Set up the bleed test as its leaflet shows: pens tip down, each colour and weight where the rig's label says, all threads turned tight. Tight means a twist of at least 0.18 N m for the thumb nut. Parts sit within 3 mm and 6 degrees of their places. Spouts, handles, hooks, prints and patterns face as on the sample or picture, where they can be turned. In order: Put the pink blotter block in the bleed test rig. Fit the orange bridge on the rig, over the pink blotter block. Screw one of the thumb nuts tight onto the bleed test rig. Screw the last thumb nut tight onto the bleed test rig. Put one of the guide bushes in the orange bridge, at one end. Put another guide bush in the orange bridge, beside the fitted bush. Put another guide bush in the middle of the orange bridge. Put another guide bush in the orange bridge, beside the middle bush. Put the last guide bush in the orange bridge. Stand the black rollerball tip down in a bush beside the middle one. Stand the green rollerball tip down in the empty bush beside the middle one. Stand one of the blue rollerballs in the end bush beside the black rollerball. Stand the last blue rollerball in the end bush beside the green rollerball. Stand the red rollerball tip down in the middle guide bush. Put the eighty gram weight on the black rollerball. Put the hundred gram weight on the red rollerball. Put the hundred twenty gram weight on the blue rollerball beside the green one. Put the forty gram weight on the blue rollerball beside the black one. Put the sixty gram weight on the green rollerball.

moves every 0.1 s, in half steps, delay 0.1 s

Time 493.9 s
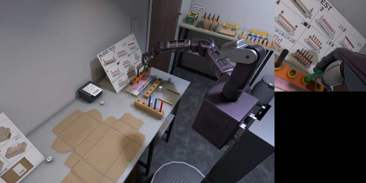C543 R518670506494600503427494569003t513530605i521547606m505546606r492535550l482534545e601615470

R501500496t500495500i500506500m500505500
Rt500491499i499509498m500510499r500500502l500499502
Rt500494500i499507499m500507500r500499504
Rt500497499l500499503
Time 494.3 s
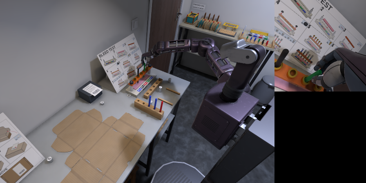C543 R518670506494600503427494569014t513525605i520552606m505552606r492535550l482534545e601615470

Ri500501500m500501500r500500503l501499502
Rt500501500r500500502l501499502
Rl500500501
Rl500500501
hold
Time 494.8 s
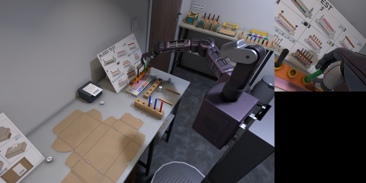C543 R518670506494600503427494569020t513523605i520556605m505556605r492534555l482532549e601615470

Rr500500501l500500501
hold
hold
R500486498
